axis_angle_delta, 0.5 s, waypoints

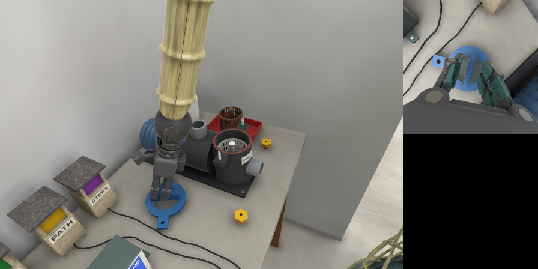R 787 -431 69, 32 -9 -94, -27 -96 0, 41. Base. Camera 737 41 596, -15 -77 -62, -96 27 -11

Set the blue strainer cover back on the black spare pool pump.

position: -0.1 0.0 -2.4; rotation: -0.23 -0.97 -0.05 0.1
base: 0.0 0.0 0.0
